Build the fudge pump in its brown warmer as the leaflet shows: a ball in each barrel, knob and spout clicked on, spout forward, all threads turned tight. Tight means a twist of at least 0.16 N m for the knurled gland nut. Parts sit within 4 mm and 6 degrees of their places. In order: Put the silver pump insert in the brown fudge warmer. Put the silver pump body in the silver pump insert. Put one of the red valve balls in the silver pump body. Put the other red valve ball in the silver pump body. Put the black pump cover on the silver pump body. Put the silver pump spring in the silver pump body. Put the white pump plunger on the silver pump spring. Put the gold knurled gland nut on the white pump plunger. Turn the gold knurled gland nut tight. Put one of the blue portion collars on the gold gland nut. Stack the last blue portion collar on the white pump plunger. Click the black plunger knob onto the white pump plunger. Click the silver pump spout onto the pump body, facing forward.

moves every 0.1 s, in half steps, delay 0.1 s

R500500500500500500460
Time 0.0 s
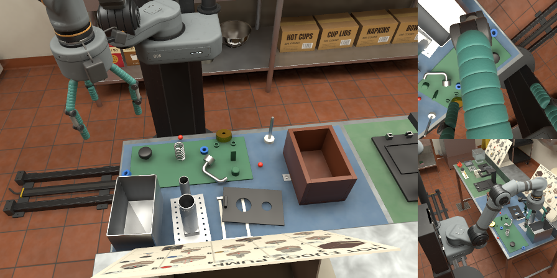C549 R438625379500600500400500491128e433551438

R510512486500512500460
R525530467500532500460
R537546445500550500460
R548556431500562500460
R552562425500566500460
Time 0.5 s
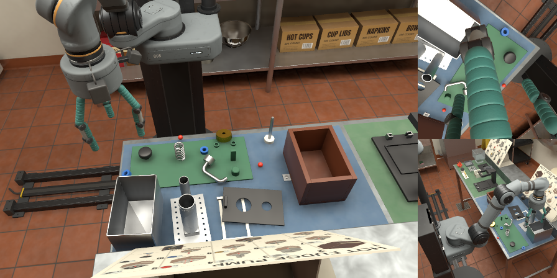C549 R444633371500600501402500519100e436554431

R554564423498568500460
R552564425496568500460
R552562425496568502460
R546552435498558500462
R535540451498544500500
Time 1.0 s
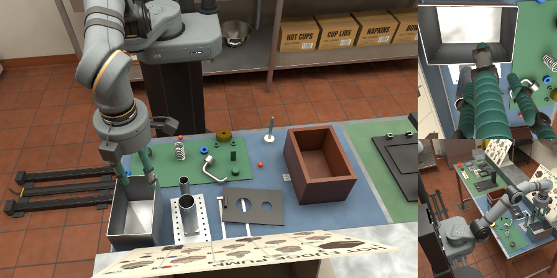C549 R459650352500600502433499574054e448569410

R517524470496526500500
R504508488496510500500
R500498496
R500498498498500500500
hold
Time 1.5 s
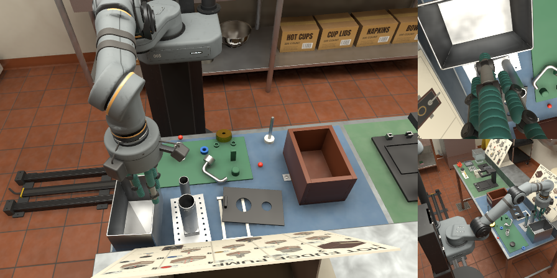C549 R463654346500600501446500584030e452576404

hold
R500512502
R502534502500502500500
R502548504
R500552502e492520498
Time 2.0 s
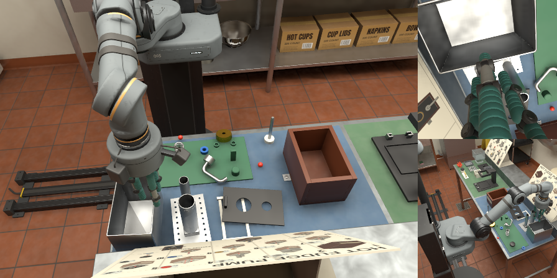C549 R463659347500600500447500585030e452577404

R500546502
R500538500
R500524500
R500510500
hold
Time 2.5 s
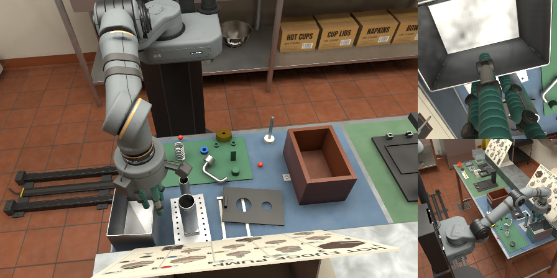C549 R463669347500600500447499585030e451581403

R500498500500500500470
hold
hold
hold
hold
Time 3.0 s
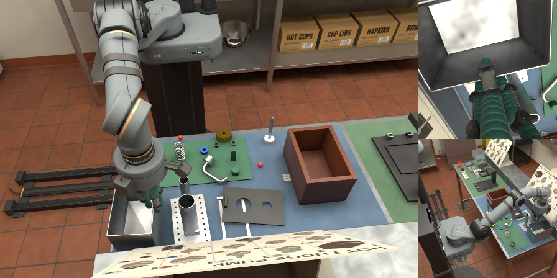C549 R463669347500600500447500585012e451581403

hold
hold
hold
hold
hold
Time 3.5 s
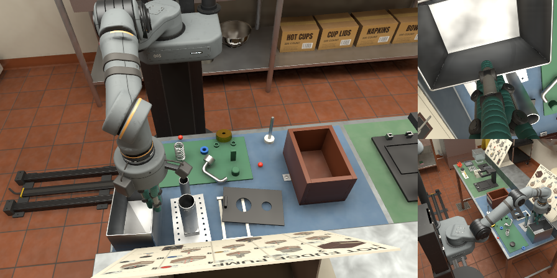C549 R463669347500600500446500584008e451581403

R504470502
R510436504
R518406506
R526394511
R530390511
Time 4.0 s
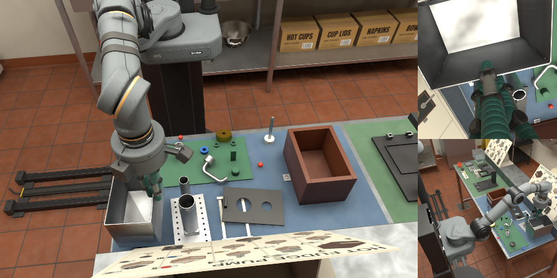C549 R465654348501600501447500585008e452576405

R532392513
R540400517
R551412521500498502500
R573440530500496502500
R593470538
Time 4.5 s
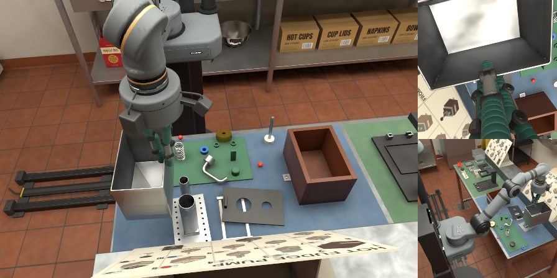C549 R476629353501600501446500584008e461569408

R601488545500498502500e549486529
R601494545498498500500
R599498543500496500500
R601498545
R603502545
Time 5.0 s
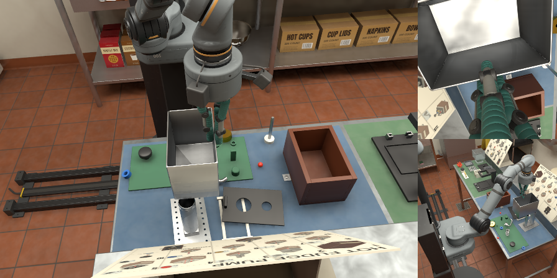C549 R503627365500600500444500583008e474565415

R599506543498496502500
R597514545
R597520543500498500500
R597524543500498500500
R591524540
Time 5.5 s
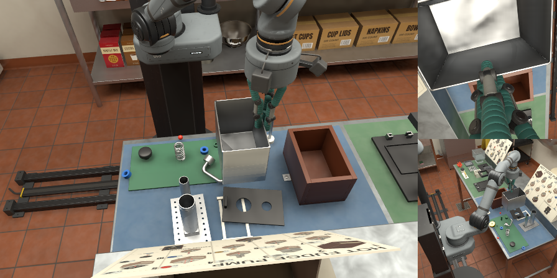C549 R530631377500600500443500582008e490566420

R575518534500498500500
R551512523500498500500
R524504511e518514500
hold
hold
